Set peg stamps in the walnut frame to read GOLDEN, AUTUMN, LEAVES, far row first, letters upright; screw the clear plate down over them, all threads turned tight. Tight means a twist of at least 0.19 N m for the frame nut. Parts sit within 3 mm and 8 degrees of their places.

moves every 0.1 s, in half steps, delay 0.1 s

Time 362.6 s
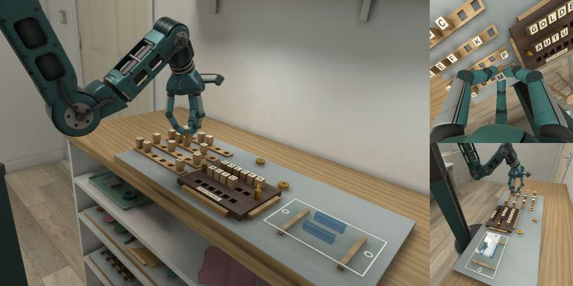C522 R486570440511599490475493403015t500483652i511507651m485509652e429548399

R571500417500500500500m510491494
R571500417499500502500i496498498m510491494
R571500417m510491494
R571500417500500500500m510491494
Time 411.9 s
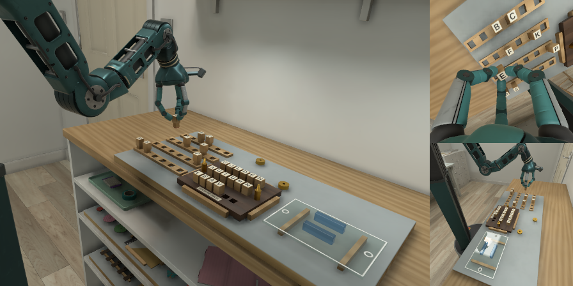C522 R473570472512599489474493404017t500483652i515508651m485509652e428543415

R547496397
R547500397
R547500399499500502500
R547500399
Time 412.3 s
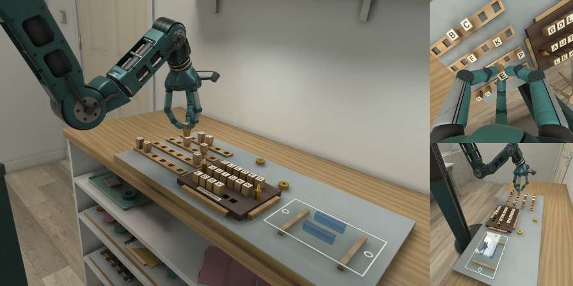C522 R483570450511599490475493404017t500483652i515508651m485509652e429547404

R547500399500500500500
R547500399500500500500
R547500397
R547500397499500502500
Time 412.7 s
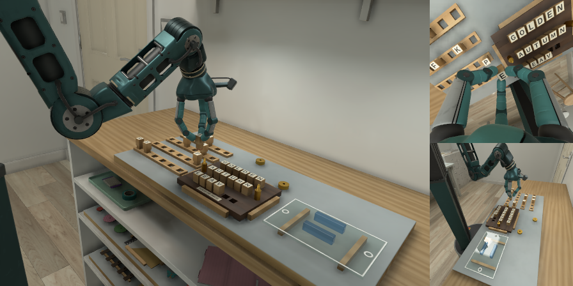C522 R493569428511599491475494403017t500483652i515508651m485509652e432548395

R547500399
R548502400500498500500
R545508403
R541514412500500500500
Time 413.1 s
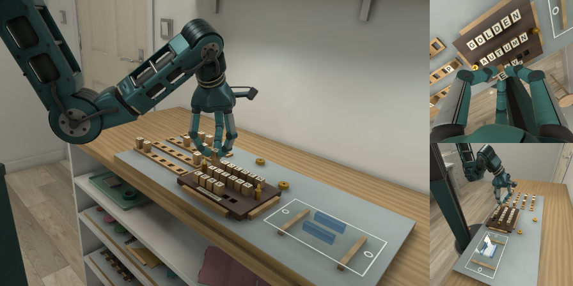C522 R503570407510599491476494403017t500483652i515508651m485509652e437547388

R529532438
R516544467500500500500
R504544487
R501534498
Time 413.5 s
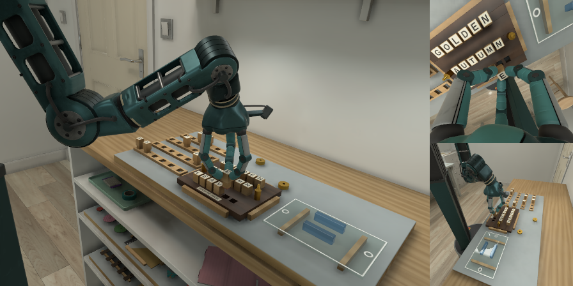C522 R508577395509599492476495403017t500483652i515508651m485509652e439546383

R499520502
hold
R500500500500500500500
hold
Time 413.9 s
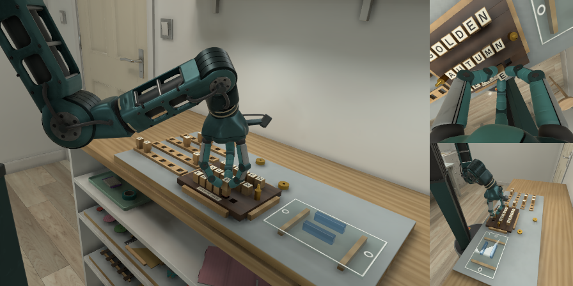C522 R508581395510599492476494403017t500483652i515508651m485509652e437547383

hold
R499500502499504502500
R499502502499508504500
R501506502
R500510500
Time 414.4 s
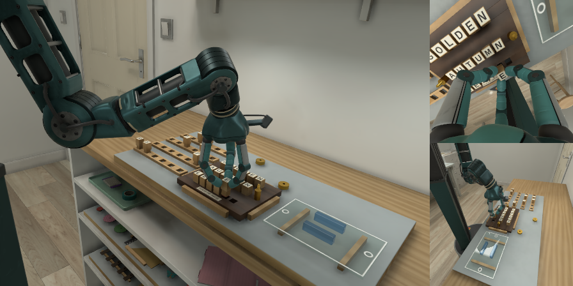C522 R508581395508599491473494404017t500483652i515508651m485509652e437547383

R500514500498502499500
R498516499
R500516500500500500500
R500514500t500506498i494496497m508494496
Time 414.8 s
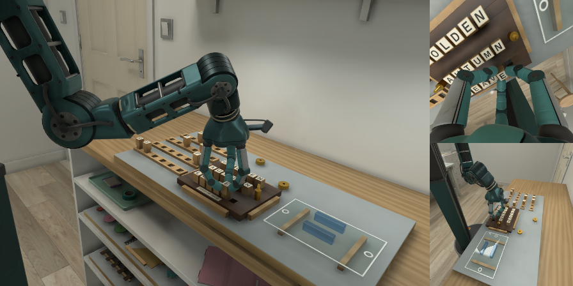C522 R508584395508599490472493404017t500483652i515508651m485509652e437547383

R500508500t500502499i498499499m503498499
Rt500499500i501500500m499500500
Rt500499500i501501500m499501500
Rt500498500i502501500m498501500
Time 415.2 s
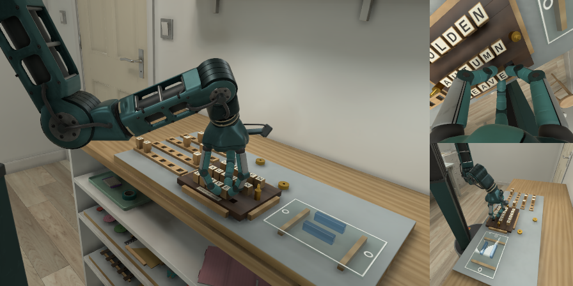C522 R508586395507599490472493404019t500482652i515509652m484509653e436547383

Rt500498500i502501500
Rt500497500i503501500m498501500
Rt500497500m498501500
hold
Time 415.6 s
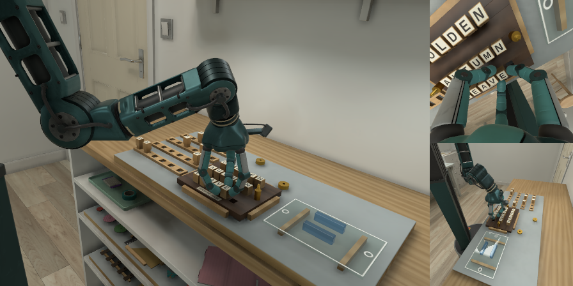C522 R508585395507599490472493404025t500479652i518510652m482511653e436547383

Rt500498500i501501501
R500498500
R500488500
R499476502i501500500m499500500
R490464512
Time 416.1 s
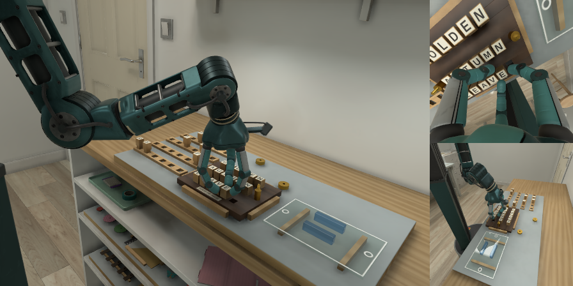C522 R508584395508599490472493404029t500477652i520511653m481511653e436547383

R476458524t500502500i498499500m501499500
R455466547498500499500t500503499i495497498m505497498
R438480567t500502500i498499500m502499500
R429492577499498498500t500503499i497498499m504498499
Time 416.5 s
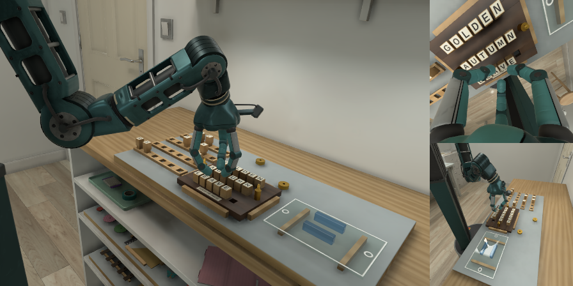C522 R501576403508599490472492404024t500479652i517510652m483510652e435548385

R427496578t500500501i501501501m499501501
R427500578
R429500577500500500500
R429500577
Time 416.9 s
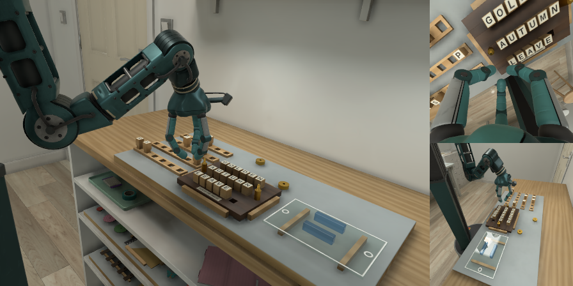C522 R486576419510599489473492404024t500479653i517510652m483510652e424551389

R427500578500498500500
R427500578
R427500578501500498500
R429502577501500498500
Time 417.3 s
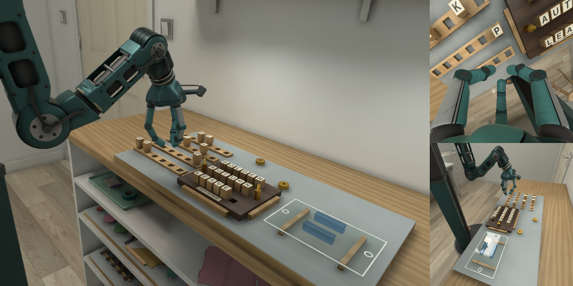C522 R471576436510599488473491404024t500479653i518510652m482510653e417552391

R429504577
R435512571500498500500
R447518559
R466524536
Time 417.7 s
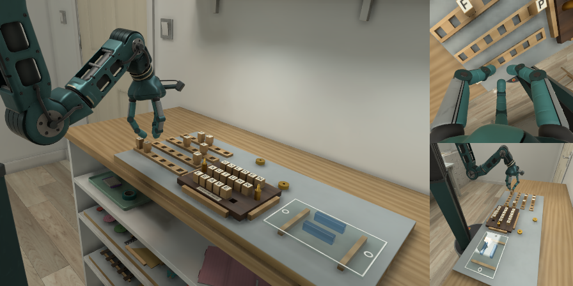C522 R456577452512599488474491404024t500479653i518510652m482510653e414552394

R485524516500500500500
R495516503
hold
hold
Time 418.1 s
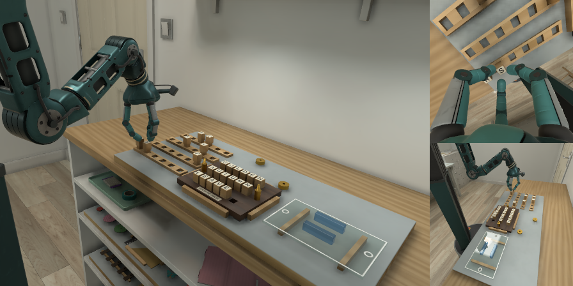C522 R453581455512598487474491404024t500479653i518510652m482510653e412552394

hold
R502512501501498498500
R502522501
R502522501
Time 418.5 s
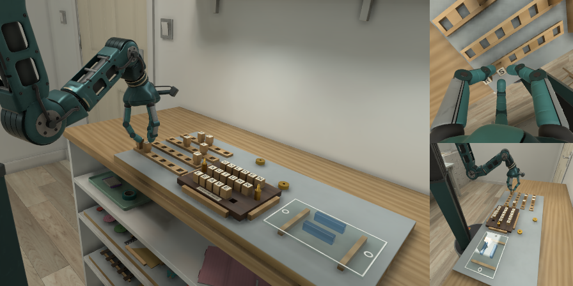C522 R453583455513598488474491404024t500479653i518510652m482510653e412552393

R500516500
R500510500
hold
hold
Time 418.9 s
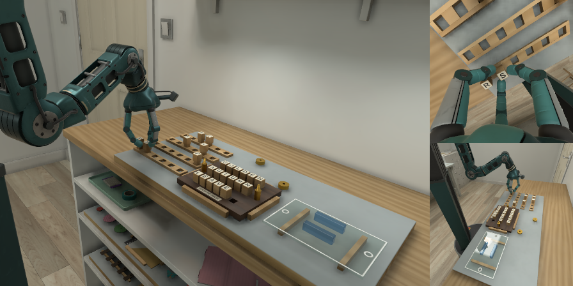C522 R453586455513598488474491404024t500479653i518510652m482510653e411552392

Rt500504500i498499500m503498500
Rt500506500i496497500m505497500
Rt500506500
Rt500502499i499499499m501499499
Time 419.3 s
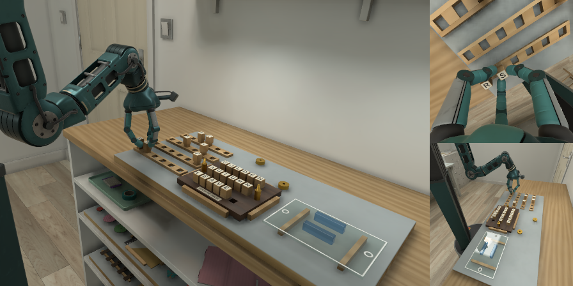C522 R453586455513598488474491404020t500482653i516509653m484509653e411552392

Rt500505497i495497497m506497497
Rt500508496i491495495m510494494
R500498500t500510495i489493494m513493493
R500486500
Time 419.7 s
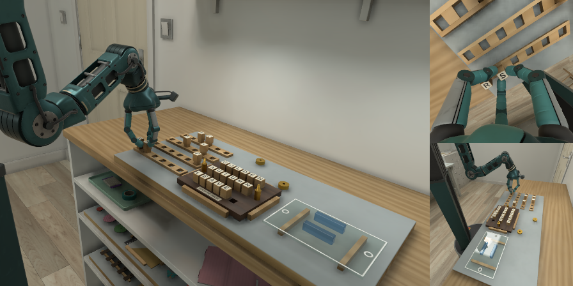C522 R453586455513598488474491404018t500483653i515509652m485509652e411552392

R502470501t500508496i492495496m510494495
R506450493t500506497i493496497m508495496
R515436484502500501500
R534440464
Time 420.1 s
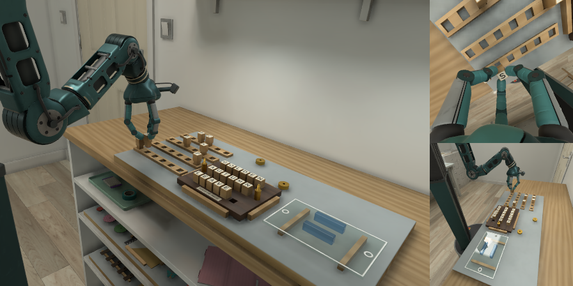C522 R454578454513598488475492404018t500483652i515509652m485509652e412552394

R552454443499500502500t500507497i492496496m510494495
R568474426499500502500t500508497i491495496m511494495
R576488418t500509496i490495495m512493494
R577496416499500502500t500508497i492496496m510494495
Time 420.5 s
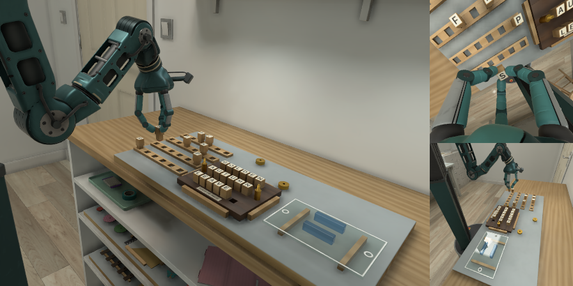C522 R466570442512599489475493404017t500483652i515509652m485509652e417551394

R577498416t500507497i493496497m509495496
R579500417500500500500t500506497i494497497m508495496
R579500417500500500500t500507497i493496497m509494496
R577500416500500500500
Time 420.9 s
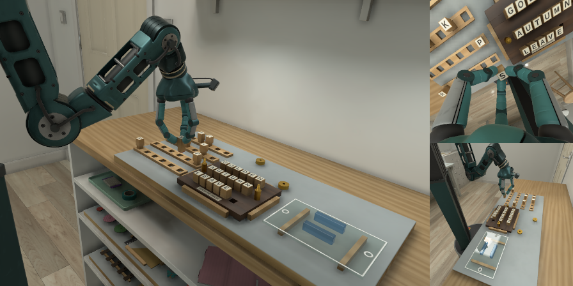C522 R483569424511599490475493403018t500483652i515509652m485509653e423551391

R577500416
R577500416500500500500
R577500416499500502500
R574506418
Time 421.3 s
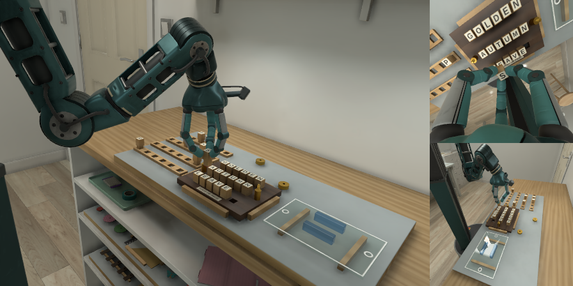C522 R499570406510599491475494403018t500483652i515509652m485509653e433548387

R568516426500500500500
R548532450
R525544472500500500500t500508497i492496496m510493494
R510542488t500509496i491495495m511493493
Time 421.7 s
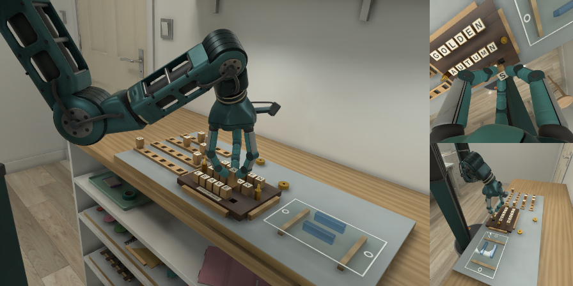C522 R512574392509599492475494403018t500483652i515509652m485509653e442545382

R501534498t500508496i492496496m510493494
R499520502i491496496m511493494
Rt500506498i494497498m508494496
Rm508494496
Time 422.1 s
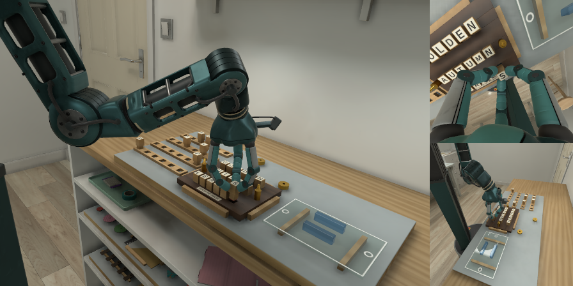C522 R512580392509599491475494403017t500483652i515508652m485509652e441545381

R500500500m508494496
Rt500507497i493497497m508494496
R498502499501502496500
R496504499502504494500
